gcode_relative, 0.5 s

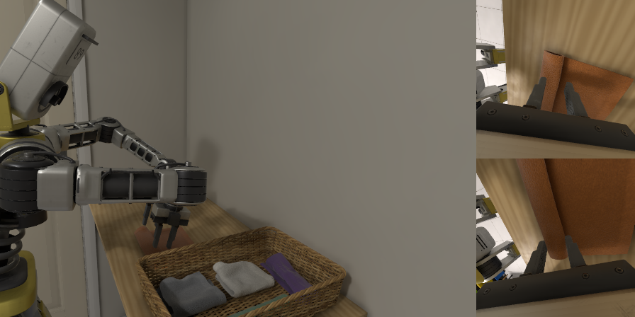R 381 -14 54, -28 2 -96, 96 -9 -28, 34. L 400 153 59, -28 3 -96, 95 -10 -29, 34. Base. Camera 53 -903 532, 55 81 -21, 83 -55 4

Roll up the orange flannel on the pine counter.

T1 G91 G1 X-21.5 Y2.8 Z2.7 A-1.7 B-15.7 C0.3 S34.3
T2 G91 G1 X-22.3 Y1.9 Z-0.2 A-1.8 B-15.9 C0.2 S34.1
